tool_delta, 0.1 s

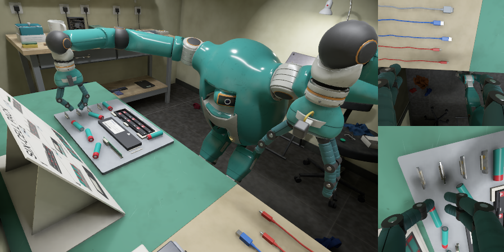R -388 431 773, 7 100 4, 83 -8 55, 16, tips 0 -20 144, 12 13 145, -12 13 145. L 240 287 347, 0 100 0, -69 0 72, 126, tips 0 75 145, 12 -74 147, -12 -74 147. Base. Camera 1324, 5 52 85, 99 -10 0

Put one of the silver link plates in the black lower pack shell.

R520476507500501485490t500509497i500494498m500494498 L500500500
